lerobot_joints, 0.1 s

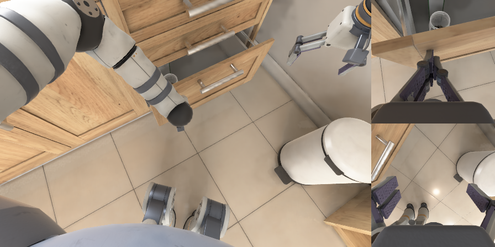R joints 157 3 1 81 -4 -37 6, 552 -236 612, 10 -1 -100, -8 -100 0, 120. L joints 111 9 40 95 36 73 -29, 452 153 404, 53 32 -78, 52 -85 0, 0. Torso joints 257. Camera 159 15 981, 35 10 -93, 27 -96 0
{"right_j1.pos": 157.3, "right_j2.pos": 2.7, "right_j3.pos": 0.7, "right_j4.pos": 80.5, "right_j5.pos": -3.9, "right_j6.pos": -37.3, "right_j7.pos": 5.8, "right_grip.pos": 100, "left_j1.pos": 110.7, "left_j2.pos": 9.2, "left_j3.pos": 39.6, "left_j4.pos": 95.0, "left_j5.pos": 36.5, "left_j6.pos": 72.6, "left_j7.pos": -28.8, "left_grip.pos": 0, "t1.pos": 257.1}

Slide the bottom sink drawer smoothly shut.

{"right_j1.pos": 157.3, "right_j2.pos": 2.6, "right_j3.pos": 0.7, "right_j4.pos": 80.5, "right_j5.pos": -3.9, "right_j6.pos": -37.3, "right_j7.pos": 5.8, "right_grip.pos": 100, "left_j1.pos": 110.7, "left_j2.pos": 10.5, "left_j3.pos": 38.7, "left_j4.pos": 89.0, "left_j5.pos": 37.6, "left_j6.pos": 71.0, "left_j7.pos": -30.1, "left_grip.pos": 0, "t1.pos": 257.1}
